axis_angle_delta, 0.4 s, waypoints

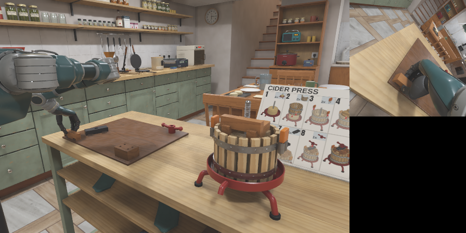R 416 83 42, -4 -13 -99, 96 -30 0, 19, tips 15 29 124, 21 63 125, 4 63 125, -12 63 122, -27 59 109. Base. Camera -463 -725 414, 92 27 -28, 28 -96 -3

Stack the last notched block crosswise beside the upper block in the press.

position: 0.4 -2.9 4.5; rotation: -0.63 0.16 -0.76 0.6; gripper: 0.4; thumb: 0.1 1.6 -0.5; index: -0.1 -1.0 -0.3; middle: 0.0 -0.4 -0.1; ring: 0.0 -0.1 0.0; little: 0.0 0.0 0.0
base: 0.0 0.0 0.0
